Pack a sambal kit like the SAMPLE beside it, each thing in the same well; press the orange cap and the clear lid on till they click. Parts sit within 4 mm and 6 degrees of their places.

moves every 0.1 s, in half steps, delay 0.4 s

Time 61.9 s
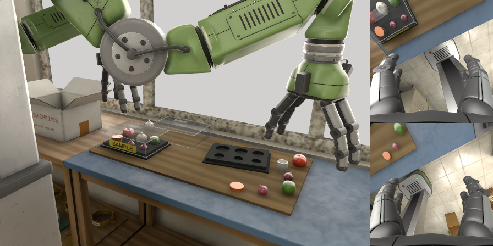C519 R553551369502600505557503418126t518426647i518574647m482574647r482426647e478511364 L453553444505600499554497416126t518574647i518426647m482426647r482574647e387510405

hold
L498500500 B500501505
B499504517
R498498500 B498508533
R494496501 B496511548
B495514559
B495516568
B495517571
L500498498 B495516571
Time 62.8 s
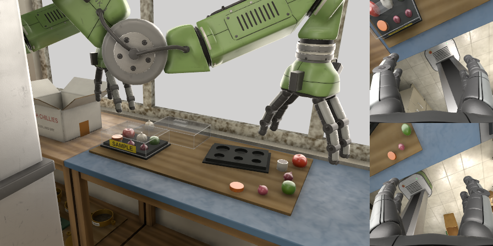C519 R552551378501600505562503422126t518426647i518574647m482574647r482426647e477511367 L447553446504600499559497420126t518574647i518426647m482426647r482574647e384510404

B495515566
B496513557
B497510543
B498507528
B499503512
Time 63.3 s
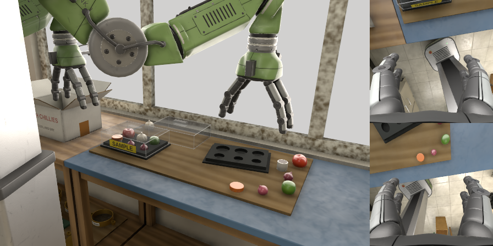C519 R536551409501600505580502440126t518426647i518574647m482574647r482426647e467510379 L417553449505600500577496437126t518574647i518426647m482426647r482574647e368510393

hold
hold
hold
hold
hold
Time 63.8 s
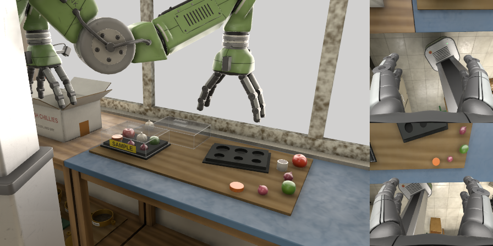C519 R526551422500600505586502449126t518426647i518574647m482574647r482426647e460510386 L404553448505600501584496446126t518574647i518426647m482426647r482574647e360510385

hold
R498502498 L498504498
R500516498e500516500 L500516498e500516500
R500532500e500532500 L500532500e500532500
R500546500e500544500 L500546500e500544500
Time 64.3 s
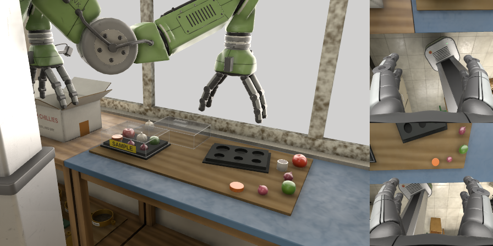C519 R527551422500600505586503449126t518426647i518574647m482574647r482426647e461510386 L405553448505600501584497446126t518574647i518426647m482426647r482574647e361510385

R500550500e500548500 L500552500e500548498
R498550498e500550500 L498550498e500548498
R498548498e500548500 L498548498e500548498
R500546500e500546500 L498546498e500548500
R500538500e502542500 L500538498e500544500
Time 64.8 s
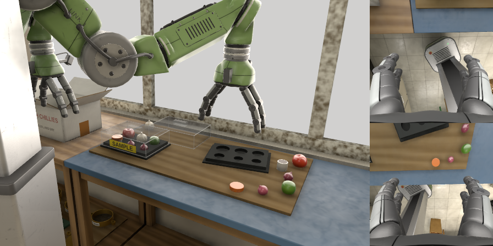C519 R527559422500600505586503449126t518426647i518574647m482574647r482426647e461516386 L405561448505600501584497446126t518574647i518426647m482426647r482574647e361516385

R500522500e502530500 L500522498e500530502
hold
hold
hold
R498500498
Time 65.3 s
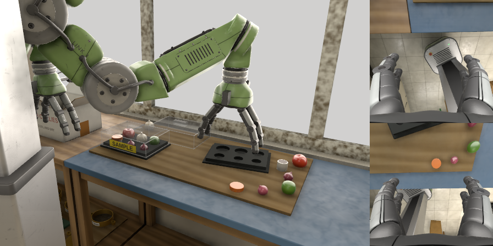C519 R527571422500600505586503449126t518426647i518574647m482574647r482426647e461529386 L405572448505600501584497446126t518574647i518426647m482426647r482574647e360528385

hold
R509502505502502498500t500505500i500495500m500495500r500505500
R528508519504508496500t500510500i500490500m500490500r500510500 L500500500
R544514532507514493500t500511500i500489500m500489500r500511500
R550516537507516491500t500510500i500489500m500489500r500511500 L500500500
R550516537509516489500t500507500i500489500m500489500r500511500
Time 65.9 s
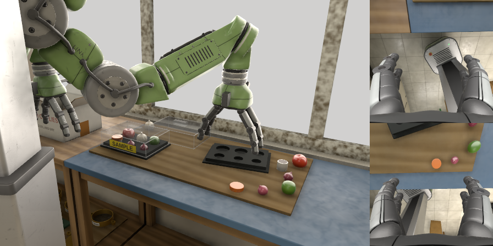C519 R527571422500600505586502449126t518426647i518574647m482574647r482426647e461530386 L405573448505600501584497446126t518574647i518426647m482426647r482574647e360530385

R550514535509516489500t500506500i500489500m500489500r500511500
R550514535509516489500t500505500i500489500m500489500r500511500
R548514537509516489500t500506500i500489500m500489500r500511500
R548514537509516491500t500507500i500489500m500489500r500511500
R550514535507516491500t500508500i500489500m500489500r500511500
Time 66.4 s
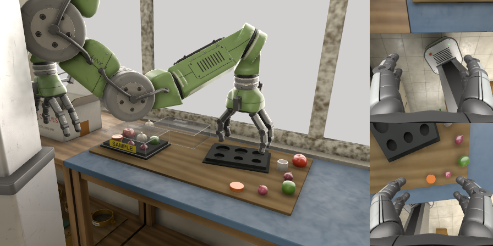C519 R539575430508599510579500439099t518442647i518556647m482556647r482444647e468534389 L405573448505600501584497446126t518574647i518426647m482426647r482574647e361530385

R550514535507516489500t500509500i500489500m500489500r500511500e528514517
R548516535509516489500t500509500i500488500m500488500r500512500e526516517 Le500502502
R548516537509516489500t500509500i500495500m500495500r500505500
R548512537509516489500t500509500i500494500m500494500r500506500
R548514535509516489500t500512500
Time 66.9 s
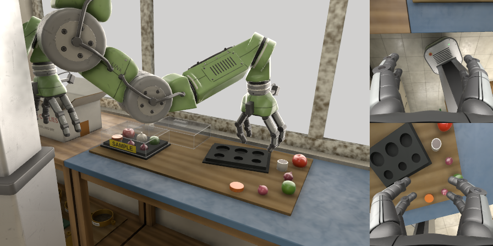C519 R553579440517597515569499428072t518452647i518540647m482540647r482460647e476536394 L405573448505600501584497446126t518574647i518426647m482426647r482574647e361530385

R548514535509516489500t500506499i500488498m500488498r500512498
R548514535509516489500t500501499i500498499m500498499r500502499
R548514537509516489500t500503499i500498499m500498499r500502499
R539512530507512491500i500504501m500504501r500496501
R520506514t500503501
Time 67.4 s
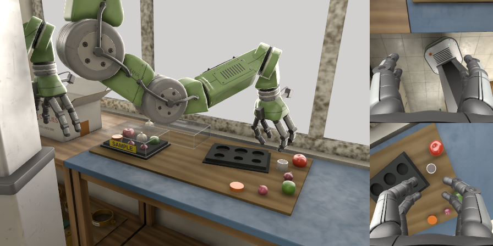C519 R566583450528594518558499418046t518468647i518530647m482530647r482470647e483538399 L405573448505600501584497446126t518574647i518426647m482426647r482574647e361530385

R502500502502502498500
Ri500501500m500501500r500499500
R498496498
R502510500
R506538503
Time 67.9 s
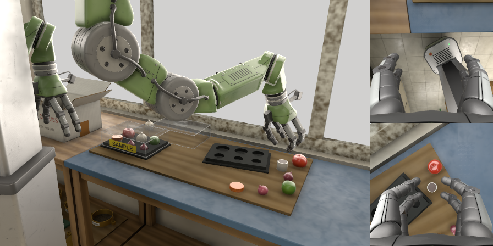C519 R576586457535592520550500413041t518471647i518528647m482528647r482472647e489538404 L405573448505600501584497446126t518574647i518426647m482426647r482574647e361530385

R509558505
R511566505
R508554503t500506500i500495500m500495500r500505500
R504532500t500512500i500489500m500489500r500511500
R500512500t500512500i500488500m500488500r500512500
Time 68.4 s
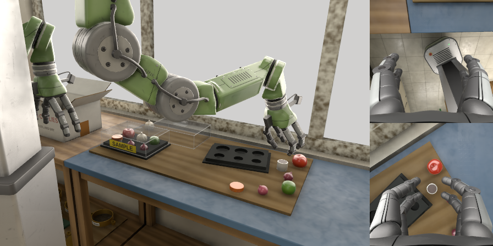C519 R577591458535591520549500413042t518471647i518529647m482529647r482471647e490539404 L405573448505600501584497446126t518574647i518426647m482426647r482574647e361530385

Rt500505498i500494498m500494498r500506498
Rt500505497i500491496m500489496r500511496
Rt500508496i500487495m500483494r500516494
Ri500489496m500483494r500517494
hold
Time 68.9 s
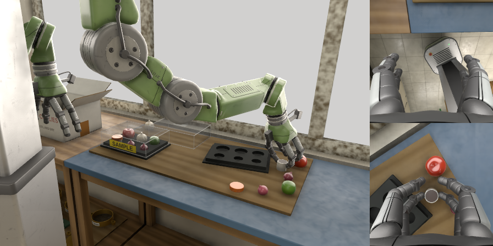C519 R579601459536591520549500413021t518482647i518519647m482522647r482478647e491540405 L405573448505600501584497446126t518574647i518426647m482426647r482574647e361530385

hold
R498496496
hold
hold
hold
R486466503
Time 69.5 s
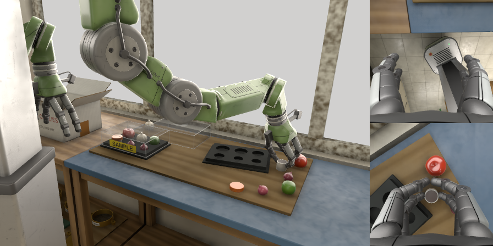C519 R579602459536591520549500413000t518491643i518506641m482521646r482479646e491540405 L405573448505600501584497446126t518574647i518426647m482426647r482574647e361530385

R469438507
R443436516502492500500
R422456522500482500500
R410478526500476500500
R406492528500476500500
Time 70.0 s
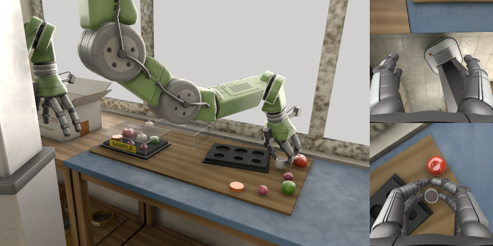C519 R577597459536591520549500413000t518491643i518506641m482521646r482479646e491540404 L405573448505600501584497446126t518574647i518426647m482426647r482574647e361530385

R403498530500476502500
R403498530500478502500
R402500528500476502500
R406504528500476502500
R418520525500480500500
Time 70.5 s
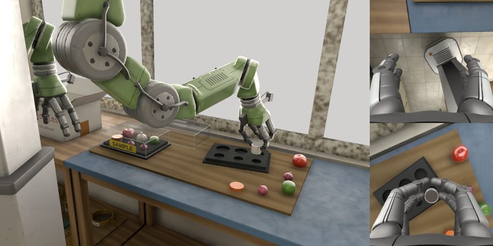C519 R556590466533591526563499422000t518491643i518506641m482521646r482479646e479541400 L405573448505600501584497446126t518574647i518426647m482426647r482574647e361530385

R434532519500484500500
R461524510
R486508503
hold
hold
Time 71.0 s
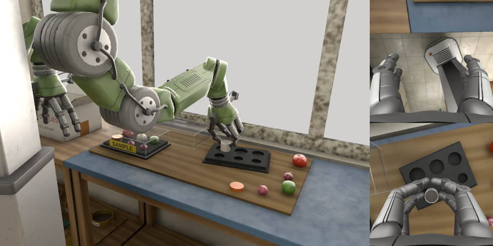C519 R533592473527591531577499436000t518491643i518506641m482521646r482479646e469542394 L405573448505600501584497446126t518574647i518426647m482426647r482574647e361530385

hold
R500498498
R500502498
R502510500
R502518502
R500522502
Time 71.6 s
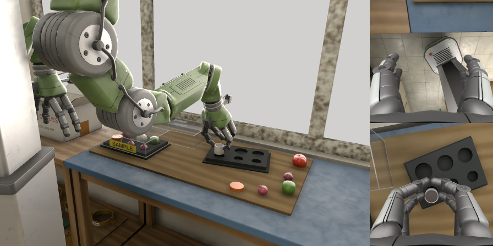C519 R529595475526591532578500438000t518491643i518506641m482521646r482479646e468543393 L405573448505600501584497446126t518574647i518426647m482426647r482574647e361530385

R498520498t500498500i500502501m500486495r500514495
R498510498t500492502i500509503m500494498r500507498
R500502498t500485504i500517505m500502500r500498500
Rt500485503i500518504m500505500r500495500
Rm500505500r500494500
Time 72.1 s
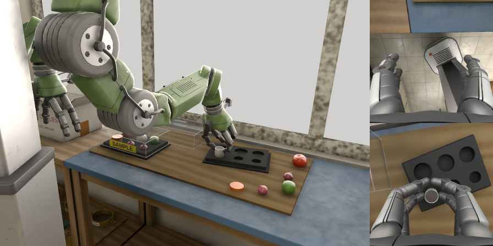C519 R530598475526591532578500438000t518491643i518506641m482521646r482479646e468544393 L405573448505600501584497446126t518574647i518426647m482426647r482574647e361530385

Ri500507501m500504500
Rr500498500
hold
hold
R498476498
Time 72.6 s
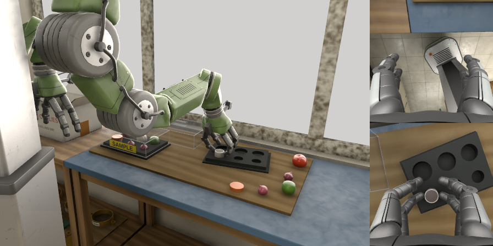C519 R530600475526591532578500438033t518474646i518524646m482525646r482475646e468544393 L405573448505600501584497446126t518574647i518426647m482426647r482574647e361530385

R504456496m500499500
R535464472500508500500
R569486446500518500500
R586498435500522500500
R587498432500522500500
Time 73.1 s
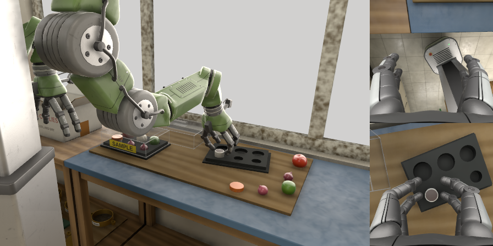C519 R530597475526591532578500438037t518473646i518527646m482527646r482473646e468544393 L405573448505600501584497446126t518574647i518426647m482426647r482574647e361530385

R587498432500522500500
R587498432500522500500
R585500433500522500500
R586498435500522498500
R586500435498522498500
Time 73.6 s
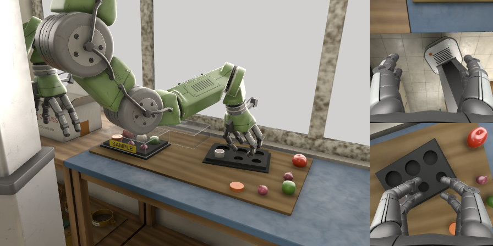C519 R549594461530591528568500426037t518473646i518527646m482527646r482473646e471542393 L405573448505600501584497446126t518574647i518426647m482426647r482574647e361530385

R580502439498520498500
R550502461
R516500484500504498500
R498498498500502498500
hold
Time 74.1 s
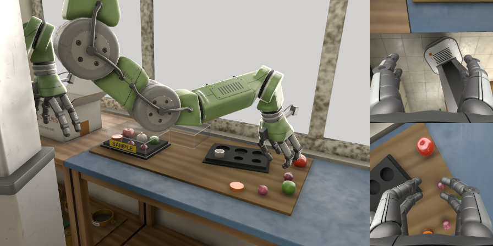C519 R572594443534591522552501415037t518473646i518527646m482527646r482473646e480541396 L405573448505600501584497446126t518574647i518426647m482426647r482574647e361530385

hold
hold
R500498500
R502514502
R507542507
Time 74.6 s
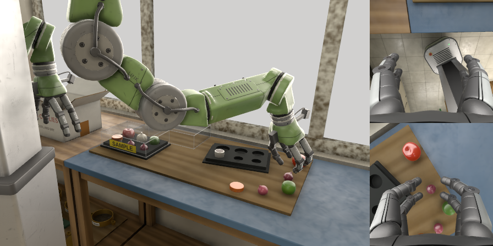C519 R576595440536591520549500413037t518473646i518527646m482527646r482473646e484541396 L405573448505600501584497446126t518574647i518426647m482426647r482574647e361530385

R507550509t500505500i500495500m500495500r500505500
R507532505t500510500i500489500m500489500r500511500
R502512500t500511500i500488500m500488500r500512500
Rt500510500i500489500m500489500r500511500
Rt500500499i500498498m500497498r500503498
Rt500502498i500495497m500491496r500509496
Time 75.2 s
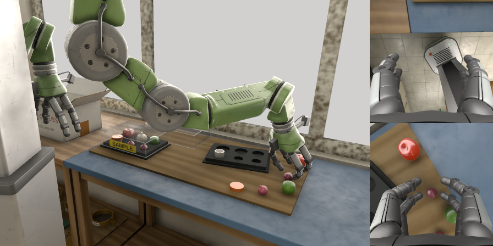C519 R578602441535591520549500413036t518474646i518526647m482526646r482473646e485542397 L405573448505600501584497446126t518574647i518426647m482426647r482574647e361530385

Rt500505497i500490495m500485493r500515493
Rt500507497i500490496m500484494r500516494
hold
Rt500501499m500485494
Ri500499499
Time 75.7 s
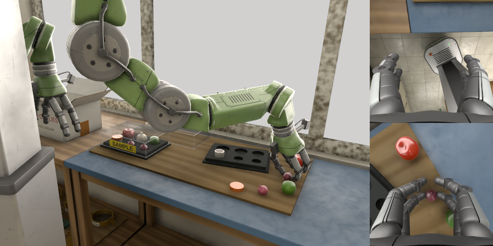C519 R578603441536591520549500413013t518484645i518514645m482519647r482480647e486542397 L405573448505600501584497446126t518574647i518426647m482426647r482574647e361530385

hold
hold
R487470509
R472444521500498500500
R452446539500490500500
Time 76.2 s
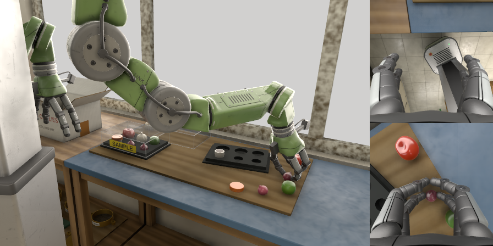C519 R578603441536591520549500413000t518490643i518505641m482518646r482481646e486542397 L405573448505600501584497446126t518574647i518426647m482426647r482574647e361530385

R435468553500484500500
R428486560500482500500
R424496562500480502500
R424498564500482502500
R426502562500482500500
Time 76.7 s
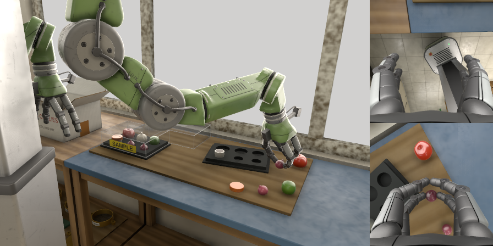C519 R571595447535591522553500415000t518490643i518505641m482518646r482481646e482541397 L405573448505600501584497446126t518574647i518426647m482426647r482574647e361530385

R431510556502484500500
R441520546502486502500
R465514528
R487506509500496500500
R498500500
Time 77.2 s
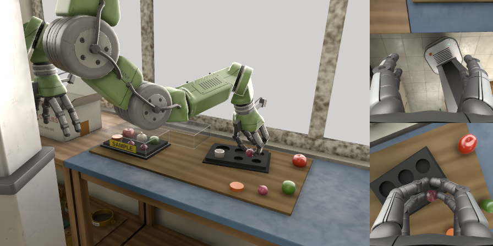C519 R551594464531591526566499425000t518490643i518505641m482518646r482481646e475541397 L405573448505600501584497446126t518574647i518426647m482426647r482574647e361530385

hold
hold
hold
hold
hold
hold
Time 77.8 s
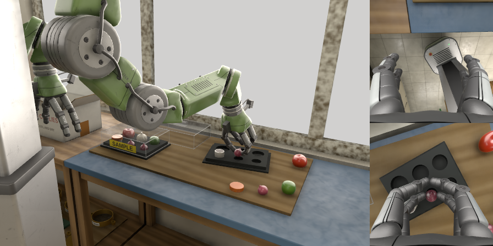C519 R545597470529591528570500428000t518490643i518505641m482518646r482481646e473542397 L405573448505600501584497446126t518574647i518426647m482426647r482574647e361530385

R498504496506500497500
R495510494507500493500
R495510494505500493500
R498506498
R498506498
hold
Rt500497501i500505502m500490496r500510496
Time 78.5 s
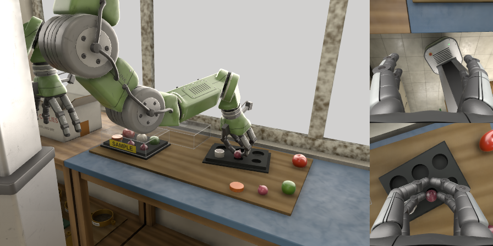C519 R545599469532590531570500428000t518490643i518505641m482518646r482481646e471543395 L405573448505600501584497446126t518574647i518426647m482426647r482574647e361530385

Rt500490503i500513504m500499499r500501499
Rt500486503i500519505m500506500r500495500
Rt500489503m500507501r500495501
Rm500507501r500495501
Rt500498501i500504501m500503501r500497501
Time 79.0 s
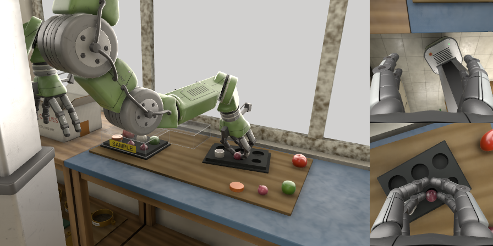C519 R545600469532589532570500428002t518489643i518507642m482518646r482480646e471543394 L405573448505600501584497446126t518574647i518426647m482426647r482574647e361530385

Rr500499500
Rm500499500
hold
hold
R502470480500504500500t500498500i500502500m500501500r500498500
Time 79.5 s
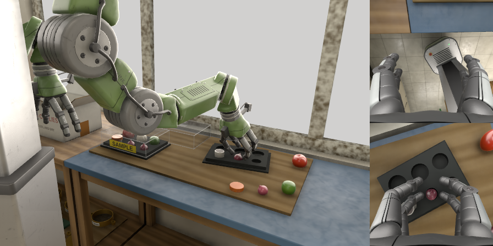C519 R545600469532589532570500428032t518476647i518524646m482526647r482475647e471543394 L405573448505600501584497446126t518574647i518426647m482426647r482574647e361530385

R507446455500508502500
R512454426498516502500r500499500
R514478406498522504500
R517492396496526504500
R517498396496526504500
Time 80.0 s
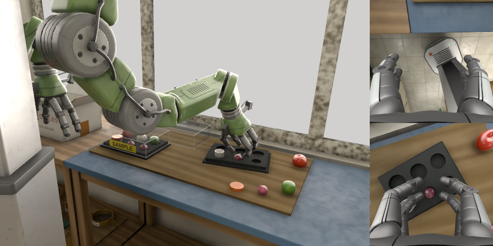C519 R545596467533589531568500427035t518475647i518525647m482525647r482474647e470543394 L405573448505600501584497446126t518574647i518426647m482426647r482574647e361530385

R517500396496526502500
R517502396496526502500
R518510402496524502500
R515520412496522502500
R508516445498514502500
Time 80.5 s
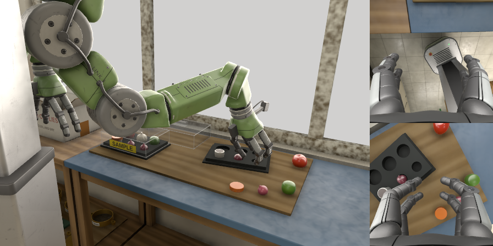C519 R549591442535591523552501415037t518474647i518526647m482526647r482473647e464541387 L405573448505600501584497446126t518574647i518426647m482426647r482574647e361530385

hold
R500500498
hold
hold
hold
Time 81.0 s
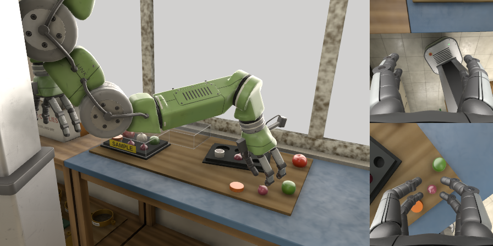C519 R553594421536592515537501407037t518474647i518526647m482526647r482473647e458541385 L405573448505600501584497446126t518574647i518426647m482426647r482574647e361530385

R506528501
R511554505t500503500i500497500m500496500r500503500
R509548505t500509500i500491500m500491500r500509500
R504524502t500513500i500488500m500487500r500512500
Rt500511500i500488500m500492500r500512500
Rt500502499i500496498m500494498r500505498
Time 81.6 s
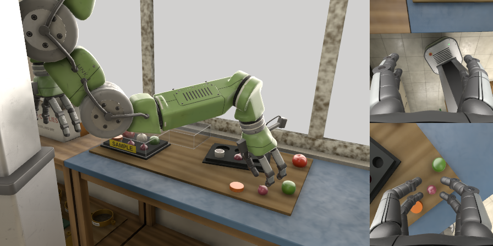C519 R553597422536592515537501407037t518474647i518526647m482526647r482473647e459541385 L405573448505600501584497446126t518574647i518426647m482426647r482574647e361530385

Rt500502497i500493496m500489495r500511495
Rt500506495i500490494m500483492r500516492
Rm500483493
R500500500t500504498r500516494
Rt500501500
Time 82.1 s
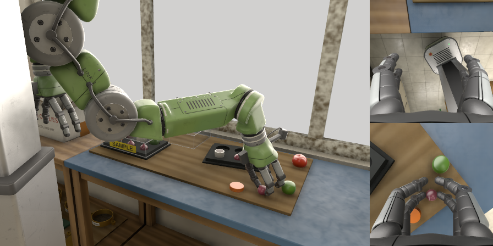C519 R555603422536592515537501407012t518486647i518514646m482519648r482480648e460543386 L405573448505600501584497446126t518574647i518426647m482426647r482574647e361530385

Ri500499500
hold
hold
hold
R500474516500498500500
